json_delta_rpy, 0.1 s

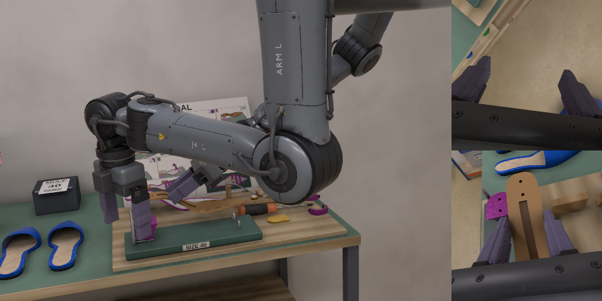R 501 3 116, 56 62 -55, 73 -68 -2, 46. L 395 240 151, 4 -6 -100, -99 13 -5, 94. Base. Camera -290 793 504, 60 -76 -25, -79 -61 -7

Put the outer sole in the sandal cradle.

{"right": {"position": {"x": -0.4, "y": 0.0, "z": -0.8}, "rotation": {"roll": -0.4, "pitch": -0.3, "yaw": 0.0}, "grip": 0.46}}
